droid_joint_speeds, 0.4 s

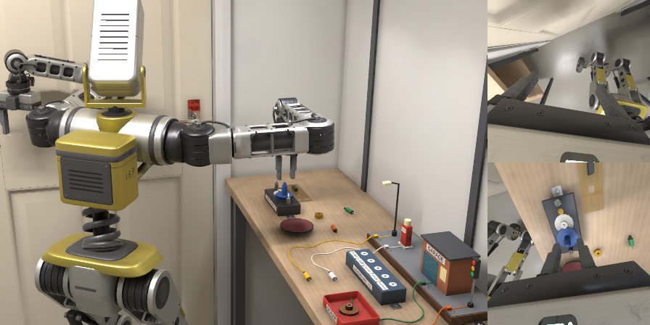R joints 96 68 -97 102 -88 89 1, 430 -345 109, 0 0 -100, 55 -84 0, 31. L joints 100 -14 58 138 -123 -105 -131, 168 384 245, 0 0 -100, 0 -100 0, 110. Torso joints 357. Base. Camera -1456 -842 846, 89 30 -34, 32 -95 1

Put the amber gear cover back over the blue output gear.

[-0.09, -0.62, 0.07, -0.99, 0.02, -0.01, -0.37, 0.75, 0.00, 0.00, 0.00, 0.00, 0.00, 0.00, 0.00, 0.00, 0.000, 0.000, 0.000, 0.000]
